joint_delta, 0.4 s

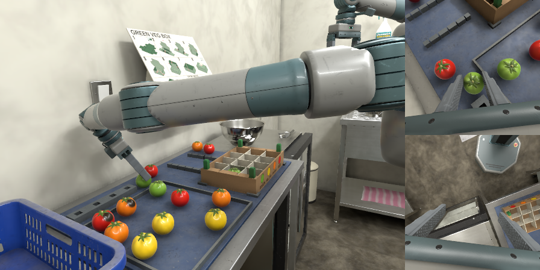R joints 124 49 -93 112 -60 102 -114, 490 -254 381, 0 0 -100, 0 100 0, 128. L joints 80 55 -90 46 -57 86 -102, 671 520 58, 1 -52 -85, -100 -1 -1, 47. Torso joints 767. Base. Camera -190 709 405, 87 -43 -24, -45 -89 -5

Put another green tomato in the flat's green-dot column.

R500500500501500500501500 L525530505570499497562498 B500500500
